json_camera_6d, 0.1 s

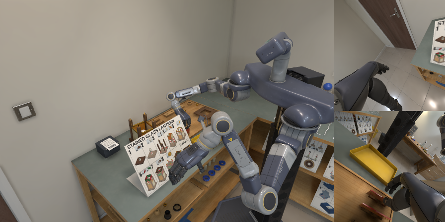R 130 109 1546, 5 87 49, 71 32 -63, 15, tips 15 32 125, 24 61 126, 6 62 125, -10 40 66, -22 39 60. L 75 231 802, 5 87 49, 96 -17 20, 96, tips 15 12 123, 21 -106 124, 4 -106 125, -13 -107 122, -28 -104 102. Base. Camera 963, -4 -87 -49
{"right": {"position": [0.130, 0.109, 1.546], "rotation": [0.701, -0.378, 0.604, 0.711, 0.318, -0.627], "gripper": 0.015, "thumb": [0.015, 0.032, 0.125], "index": [0.024, 0.061, 0.126], "middle": [0.006, 0.062, 0.125], "ring": [-0.010, 0.040, 0.066], "little": [-0.022, 0.039, 0.060]}, "left": {"position": [0.075, 0.231, 0.802], "rotation": [-0.260, -0.467, 0.845, 0.965, -0.168, 0.203], "gripper": 0.096, "thumb": [0.015, 0.012, 0.123], "index": [0.021, -0.106, 0.124], "middle": [0.004, -0.106, 0.125], "ring": [-0.013, -0.107, 0.122], "little": [-0.028, -0.104, 0.102]}, "base": [0.000, 0.000, 0.000]}

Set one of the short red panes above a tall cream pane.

{"right": {"position": [0.131, 0.119, 1.552], "rotation": [0.702, -0.378, 0.604, 0.711, 0.318, -0.627], "gripper": 0.015, "thumb": [0.015, 0.032, 0.125], "index": [0.024, 0.061, 0.126], "middle": [0.006, 0.062, 0.125], "ring": [-0.010, 0.040, 0.066], "little": [-0.021, 0.039, 0.059]}, "left": {"position": [0.075, 0.231, 0.801], "rotation": [-0.260, -0.467, 0.845, 0.965, -0.168, 0.204], "gripper": 0.096, "thumb": [0.015, 0.012, 0.123], "index": [0.021, -0.106, 0.124], "middle": [0.004, -0.106, 0.125], "ring": [-0.013, -0.107, 0.122], "little": [-0.028, -0.104, 0.102]}, "base": [0.000, 0.000, -0.001]}
